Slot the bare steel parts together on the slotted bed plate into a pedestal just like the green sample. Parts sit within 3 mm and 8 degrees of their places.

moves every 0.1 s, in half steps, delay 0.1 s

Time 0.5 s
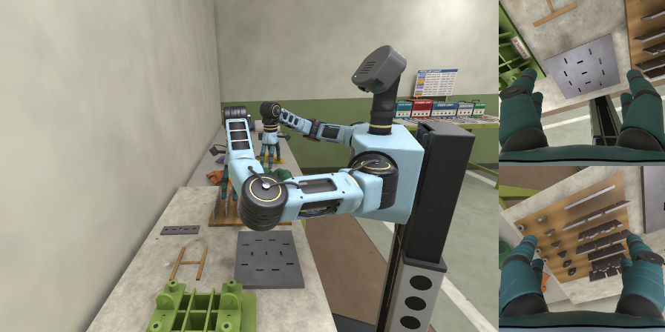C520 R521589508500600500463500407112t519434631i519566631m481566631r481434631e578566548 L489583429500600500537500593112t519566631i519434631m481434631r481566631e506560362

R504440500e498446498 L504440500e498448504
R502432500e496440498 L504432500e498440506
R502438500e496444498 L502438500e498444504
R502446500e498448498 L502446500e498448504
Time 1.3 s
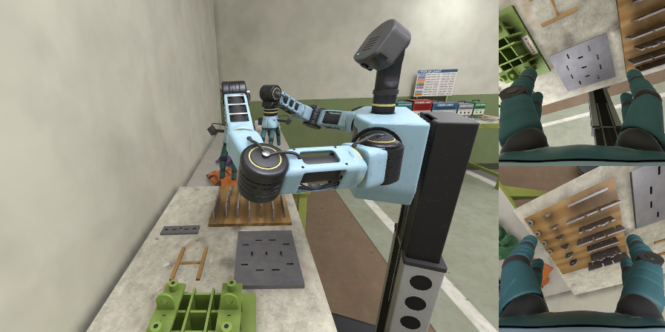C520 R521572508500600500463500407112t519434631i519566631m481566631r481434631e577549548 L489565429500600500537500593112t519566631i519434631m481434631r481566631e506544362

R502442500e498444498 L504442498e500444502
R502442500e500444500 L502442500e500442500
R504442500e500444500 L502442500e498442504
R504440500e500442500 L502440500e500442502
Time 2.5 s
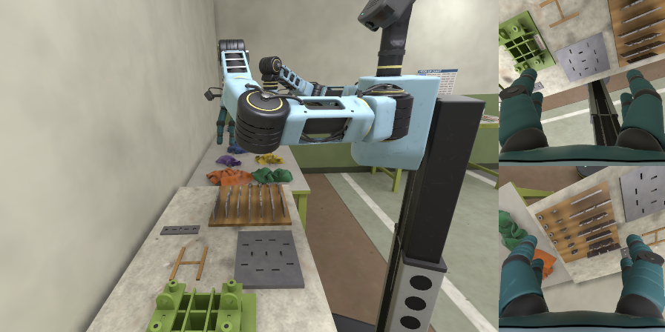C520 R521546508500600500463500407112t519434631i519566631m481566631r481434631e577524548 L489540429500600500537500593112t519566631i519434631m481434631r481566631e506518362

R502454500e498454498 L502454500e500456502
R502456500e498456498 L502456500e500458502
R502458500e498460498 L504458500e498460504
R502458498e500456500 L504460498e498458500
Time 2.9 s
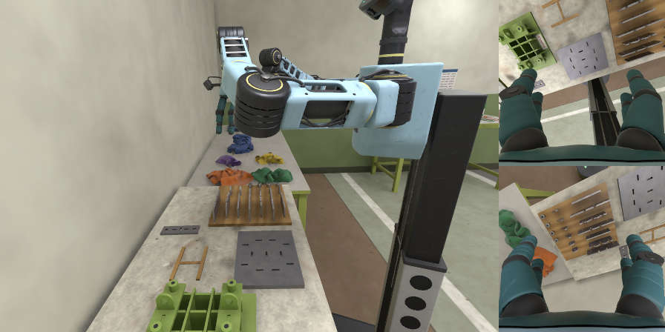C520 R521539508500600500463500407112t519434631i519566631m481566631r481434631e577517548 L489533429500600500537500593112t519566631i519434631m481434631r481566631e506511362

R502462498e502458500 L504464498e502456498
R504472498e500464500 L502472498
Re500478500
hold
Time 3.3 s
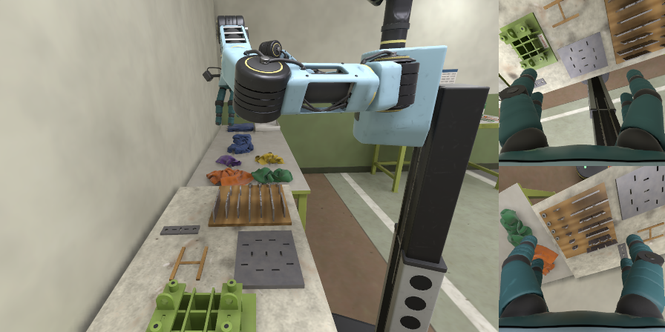C520 R521533508500600500463500407112t519434631i519566631m481566631r481434631e578510548 L489527429500600500537500593112t519566631i519434631m481434631r481566631e506504362

hold
hold
L504498500
hold
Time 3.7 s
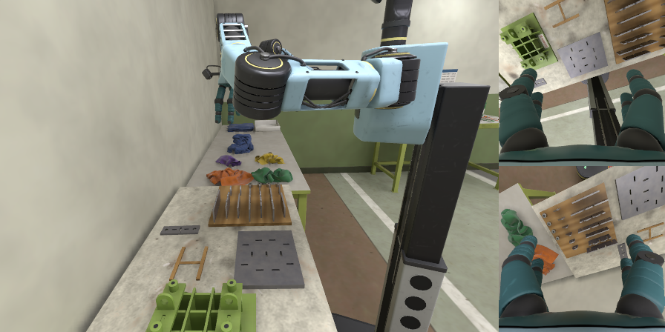C520 R521533508500600500463500407112t519434631i519566631m481566631r481434631e578509548 L489526429500600500537500593112t519566631i519434631m481434631r481566631e506504362

hold
B500500501
R502498500 B500499508
B501498520
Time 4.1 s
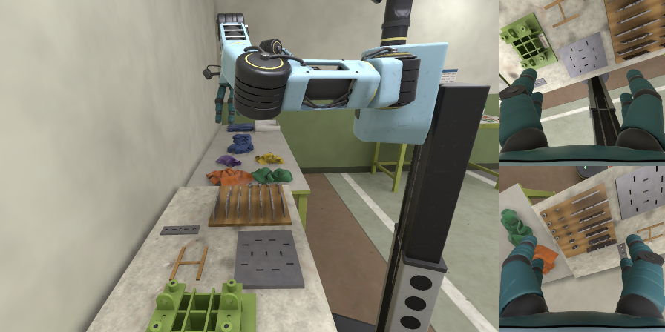C520 R521532508500600500463500407112t519434631i519566631m481566631r481434631e578509548 L489526429500600500537500593112t519566631i519434631m481434631r481566631e506504362

B502497534
B502496547
B503494558
B503493566
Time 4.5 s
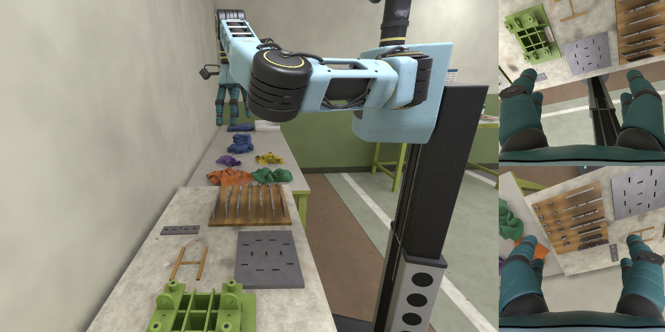C520 R512533499500600500474500404112t519434631i519566631m481566631r481434631e567509546 L490526417500600500526500596112t519566631i519434631m481434631r481566631e513504354

B504493572
B504493576
B504493577
B503493576
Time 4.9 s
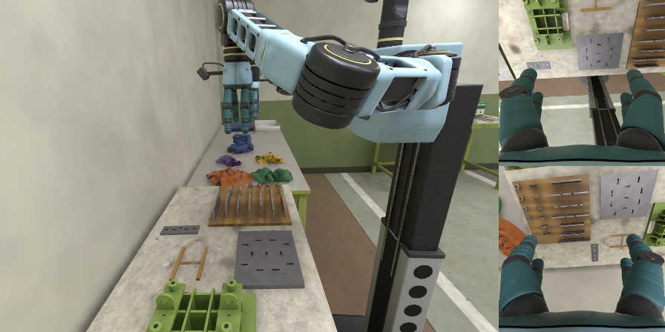C520 R499532480500600500495500400112t519434631i519566631m481566631r481434631e543509538 L495526395500600500505500600112t519566631i519434631m481434631r481566631e530504339

B503493572
B503494565
B503495555
B503496544
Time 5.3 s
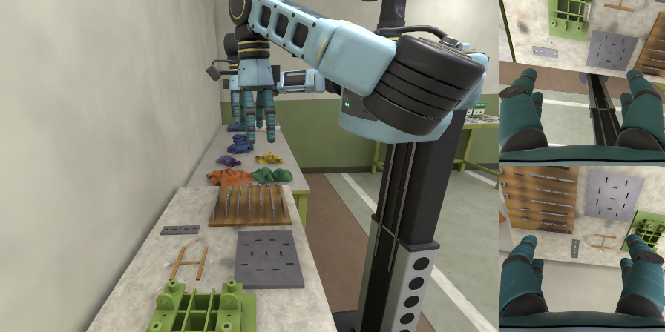C520 R491532459500600500515500401112t519434631i519566631m481566631r481434631e522509525 L504526375500600500485500599112t519566631i519434631m481434631r481566631e551504327

B502497532
B501498518
hold
hold
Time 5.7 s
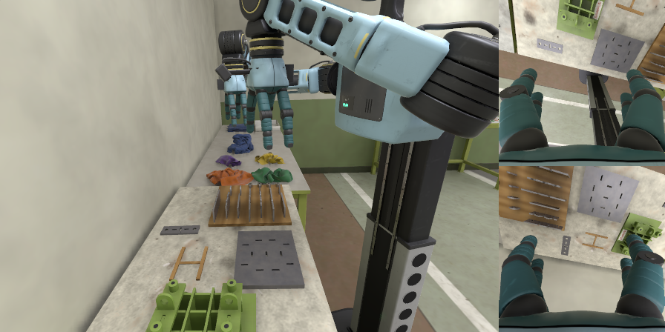C520 R489532451500600500523500403112t519434631i519566631m481566631r481434631e512509517 L508526368500600500477500597112t519566631i519434631m481434631r481566631e561504323

hold
hold
hold
hold
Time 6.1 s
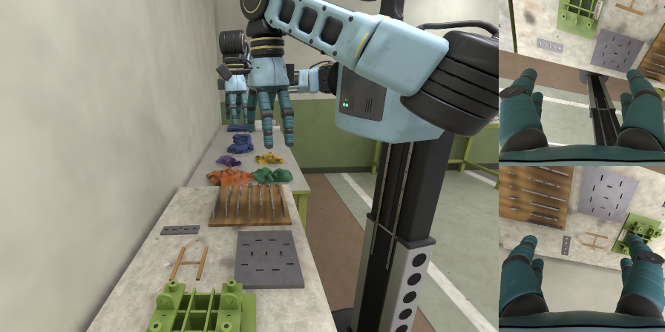C520 R489532451500600500523500403112t519434631i519566631m481566631r481434631e512509517 L509526368500600500477500597112t519566631i519434631m481434631r481566631e561504323

R504494510500488500500t500511500i500490500m500490500r500510500e502488508 L514506488e516496488
R505492520500476500500t500512500i500488500m500488500r500512500e507478520 L527512473e535490475
R505496530500462500500t500511500i500489500m500489500r500511500e513468534 L547522453e565484458
R507508534500454500500t500510499i500490499m500490499r500510499e519466541 L562530436e589482450
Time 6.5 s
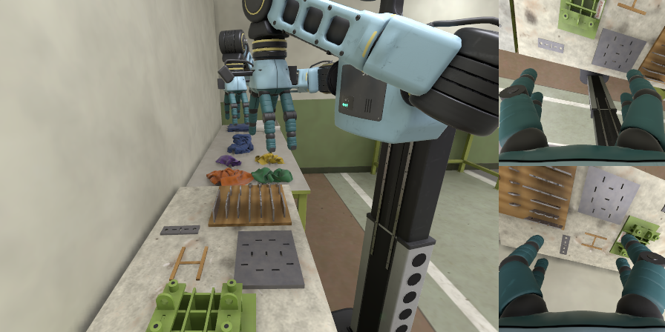C520 R489532453500600500530500405096t519444631i519557632m481557632r481443632e513508518 L510527366500600500477500597112t519566631i519434631m481434631r481566631e563503321

R507518536500450500500t500511500i500489500m500489500r500511500e523468545 L576538420e614488443
R507524536500450500500t500511500i500489500m500489500r500511500e525472545 L586546408e625500449
R505528538500450500500t500512500i500488500m500488500r500512500e523482539 L591548401
R505532538500450500500t500512500i500489500m500489500r500511500 L593552399
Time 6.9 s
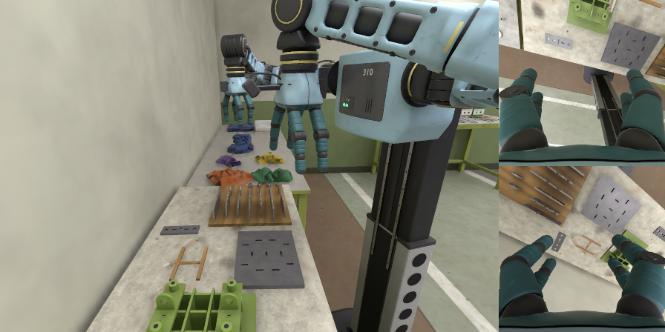C520 R490535458500600500555500416072t519457631i519545631m481545631r481455631e516503525 L522534353499600500477500597112t519566631i519434631m481434631r481566631e580501313

R505534540500450500500t500511500i500489500m500489500r500511500 L593550399
R505534540500448500500t500512500i500489500m500489500r500511500 L591548401
R505536540500448500500t500512500i500488500m500488500r500512500 L584542412
R505538538500448500500t500512500i500488500m500488500r500512500 L574538424
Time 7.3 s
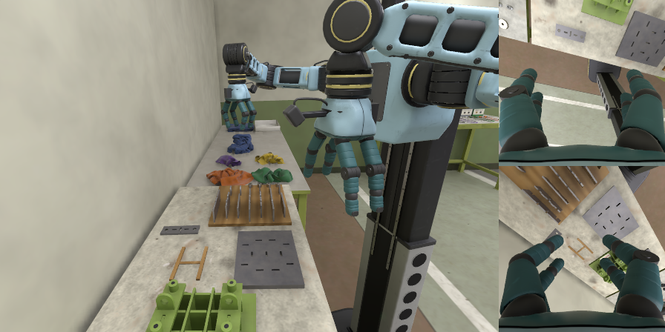C520 R490540464500600500576500435046t519471631i519533631m481533631r481467631e520503532 L536542337499600501477499597112t519566631i519434631m481434631r481566631e603503308

R505538538500450500500t500506500i500487500m500487500r500513500 L556530442
R503538540500450500500t500506500i500494500m500494500r500506500 L541520457
R503538540500450500500i500494500m500494500r500506500 L525512475
R505540540500448500500t500504499i500495498m500495498r500505498
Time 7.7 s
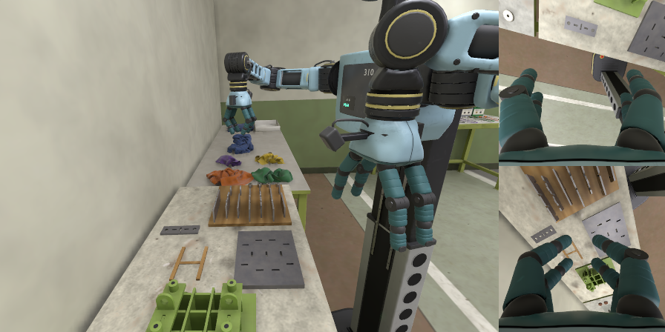C520 R491546470500600500591500458024t519481631i519521632m481521632r481479632e524505537 L544547327500600500477499597112t519566631i519434631m481434631r481566631e617503310

R505540540502448500500t500509497i500486495m500486495r500514495
R505540540502448500500t500501500i500498500m500498500r500502500
R505540538500450500500t500498501
R505538538500450500500
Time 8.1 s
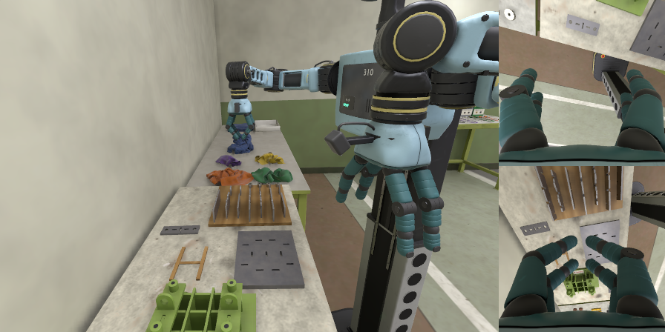C520 R491553476500600500599500486011t519486630i519513629m481513629r481487629e528507541 L545547326500600500477500597112t519566631i519434631m481434631r481566631e620503310

R505538538500450502500
R507538538500448502500
R507540538500448500500
R505540540500448500500
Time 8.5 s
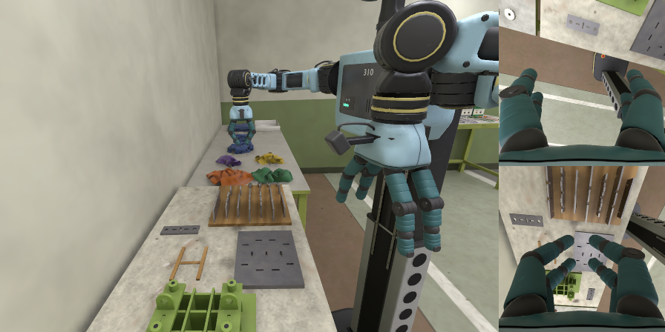C520 R492559482500600500599500514018t519482631i519517631m481517631r481483631e533509545 L545547326500600500477500597112t519566631i519434631m481434631r481566631e619503310

R505540540500450500500
R505538538500450500500
R505538538500450500500
R505538538500448500500
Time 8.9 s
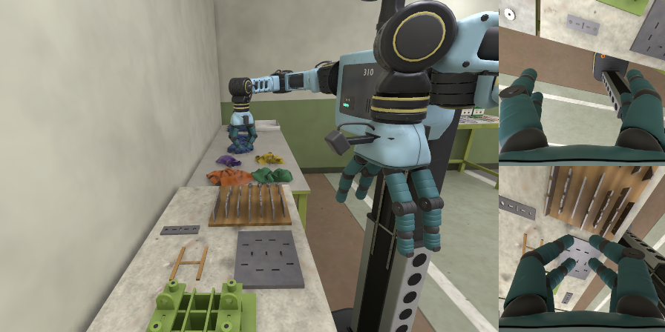C520 R492566488500600500591500541018t519482631i519517631m481517631r481483631e538509549 L545547326500600500477500597112t519566631i519434631m481434631r481566631e619503310

R505540540500448502500
R505540540500448502500
R505540538500448502500
R505538538500450500500
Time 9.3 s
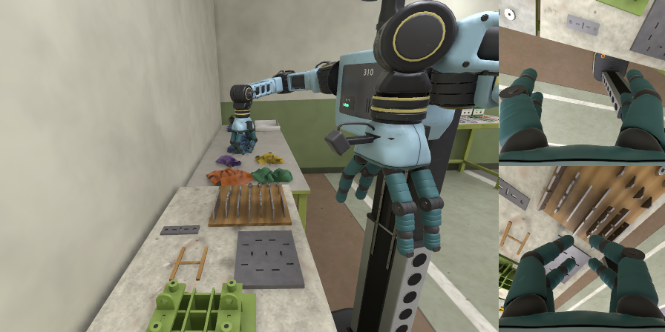C520 R493572494500600500576500565018t519482631i519517631m481517631r481483631e542510551 L545547326500600500477500597112t519566631i519434631m481434631r481566631e619503310

R505538538500450500500
R505540538500450500500
R505540538500448500500
R505540538500448502500
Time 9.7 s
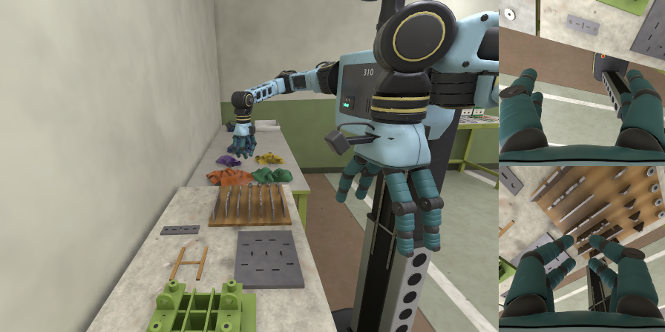C520 R493578499500600500555500584018t519482631i519517631m481517631r481483631e545510553 L545547326500600500477500597112t519566631i519434631m481434631r481566631e619503310

R507538538500448502500
R507538538500448500500
R505538538500450500500
R505540538500450500500
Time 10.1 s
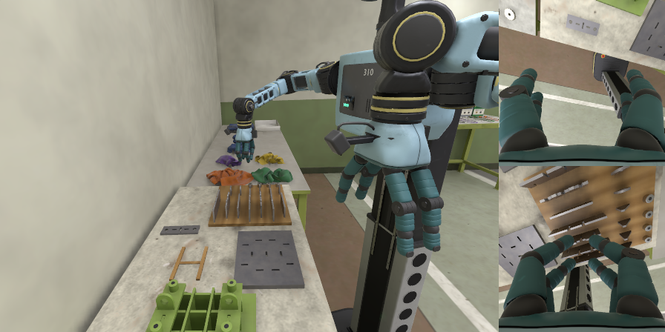C520 R494585505500600500529500596018t519482631i519517631m481517631r481483631e548509555 L545547326500600500477500597112t519566631i519434631m481434631r481566631e619503310

R505540538500450502500
R505540538500448502500
R505538538500448500500
R505538538500448500500
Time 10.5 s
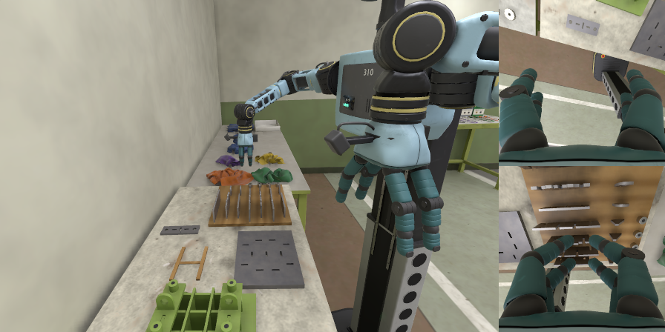C520 R494591511500600500501500600018t519482631i519517631m481517631r481483631e551509555 L545547326500600500477500597112t519566631i519434631m481434631r481566631e619503310

R505538538500450500500
R505540538500450502500
R505540538500450502500
R505540538500448502500
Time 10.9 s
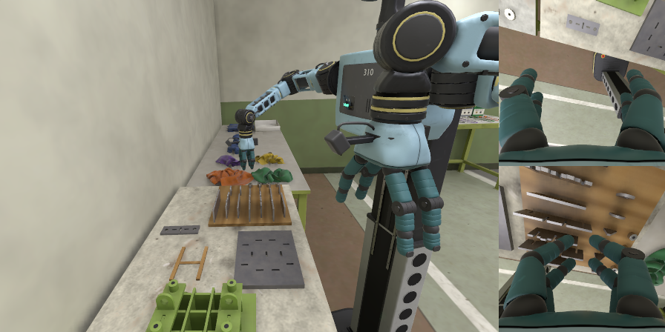C520 R495598517500600500473500596018t519482631i519517631m481517631r481483631e552510556 L545547326500600500477500597112t519566631i519434631m481434631r481566631e619503310

R505538538500448500500
R505538538500448500500
R505538538502448500500
R507540538502448500500
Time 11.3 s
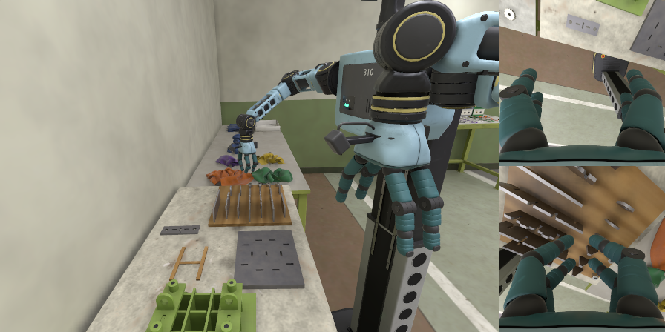C520 R495604523500600499447501585018t519482631i519517631m481517631r481483631e552510556 L545547326500600500477500597112t519566631i519434631m481434631r481566631e619503310

R505540538500450502500
R505540538500450502500
R505538538500450502500
R505538536500448500500
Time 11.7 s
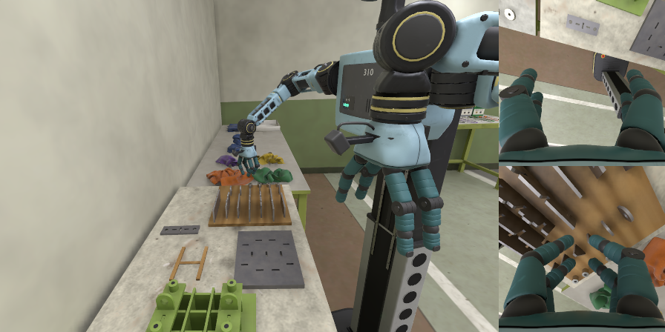C520 R495611529500600500426500567018t519482631i519517631m481517631r481483631e552511556 L545547326500600500477500597112t519566631i519434631m481434631r481566631e619503310

R507538538500448500500
R505538536500448500500
R505540538500448500500
R505538536500452500500
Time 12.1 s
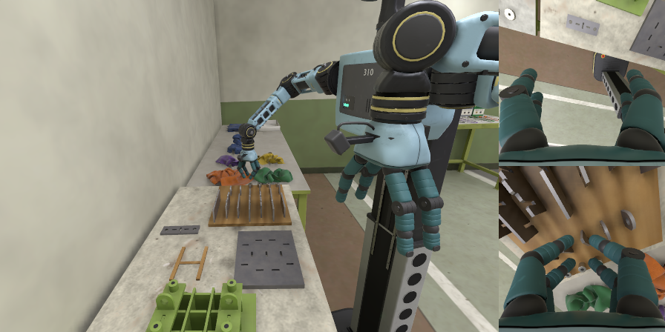C520 R496617535500600500410500543018t519482631i519517631m481517631r481483631e551513556 L545547326500600500477500597112t519566631i519434631m481434631r481566631e619503310

R505526526500464502500
R504514514
hold
R502500502
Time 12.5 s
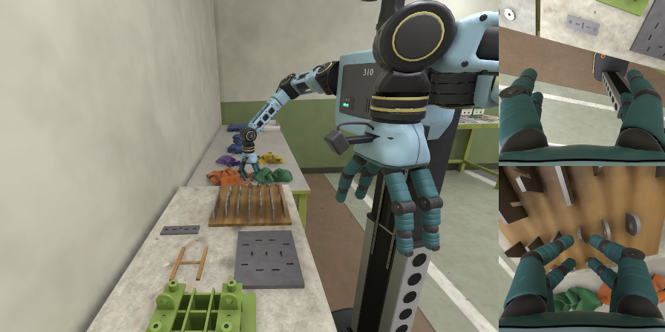C520 R497621539500600500403500526018t519482631i519517631m481517631r481483631e551514555 L545547326500600500477500597112t519566631i519434631m481434631r481566631e619503310

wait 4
L504498500
hold
R504498500
L504500500
hold
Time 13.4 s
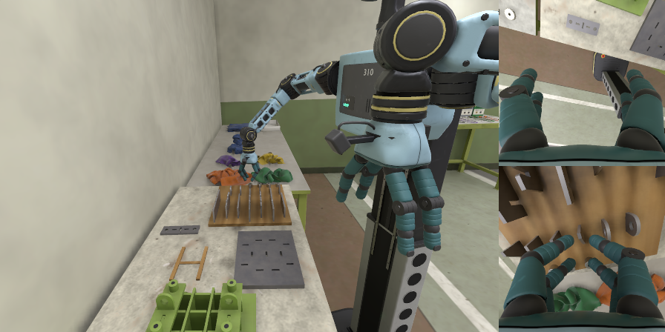C520 R497621539500600500403500525018t519482631i519517631m481517631r481483631e551514555 L545547326500600500477500597112t519566631i519434631m481434631r481566631e619503310

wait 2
R500512510502484500500
R501524522502470498500
R503532528500460498500
R505530530500462500500
